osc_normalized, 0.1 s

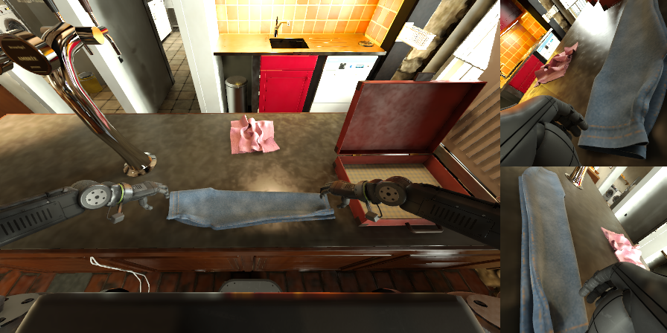R 405 -296 76, 2 1 -100, 64 77 2, 50, tips 13 8 104, 18 70 105, 3 70 105, -11 71 102, -23 72 92. L 401 335 80, 2 -1 -100, -74 67 -2, 50, tips 12 -8 104, 18 -70 105, 3 -71 106, -11 -71 102, -23 -73 92. Base. Head 0 52. Camera 128 0 636, 62 0 -79, 0 -100 0

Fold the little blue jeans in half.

[0.003, 0.002, -0.004, -0.003, 0.001, 0.079, -0.23, 0.000, 0.000, 0.000, 0.000, 0.000, 0.000, 0.000, 0.000, 0.000, 0.000, 0.000, 0.000, 0.000, 0.000, 0.000, 0.012, 0.007, 0.002, 0.003, 0.001, -0.082, -0.23, 0.000, 0.000, 0.000, 0.000, 0.000, 0.000, 0.000, 0.000, 0.000, 0.000, 0.000, 0.000, 0.000, 0.000, 0.000, 0.000, 0.000, 0.000, 0.000, 0.000]
